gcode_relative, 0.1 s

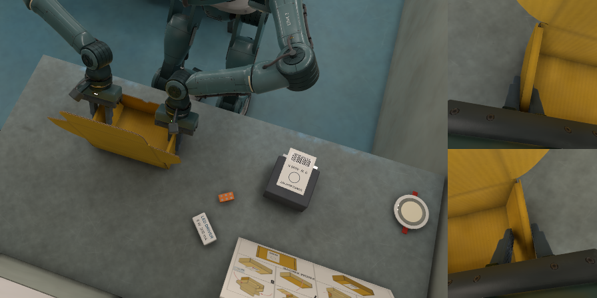R 535 -104 51, 50 6 -87, 11 -99 -1, 31. L 516 117 28, 49 5 -87, 10 -100 0, 9. Base. Camera 801 394 1080, -30 -13 -95, -39 92 0

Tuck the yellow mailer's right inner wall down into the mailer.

T1 G91 G1 X-0.2 Y-0.3 Z-4.8 A0.0 B0.0 C0.0 S31.2
T2 G91 G1 X0.0 Y0.0 Z0.0 A0.0 B0.0 C0.0 S0.0
